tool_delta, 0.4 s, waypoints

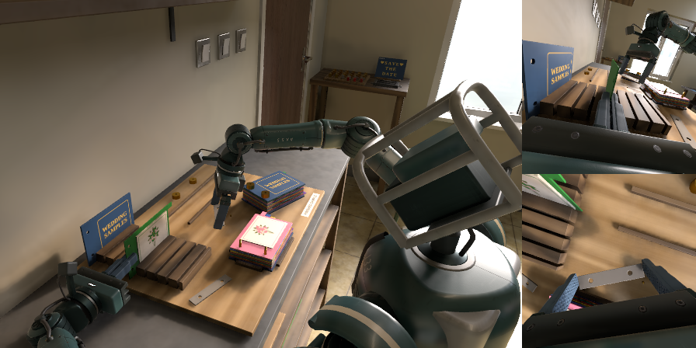R -93 557 836, -25 96 -7, -17 3 99, 105. L -262 560 647, 37 -4 93, 93 1 -37, 1. Base. Camera 625, 2 47 88, 100 -4 0

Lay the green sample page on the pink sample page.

R497489496511505468491 L500500500500500500499 B500500500
